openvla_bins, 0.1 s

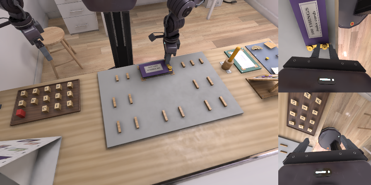R -414 -182 657, 2 54 84, -67 -62 41, 110. L 144 -173 793, 2 54 84, -3 -84 54, 30. Base. Camera 629, -2 -54 -84

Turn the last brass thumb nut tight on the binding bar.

128 128 128 128 128 128 255 128 128 128 127 103 90 69 128 128 128
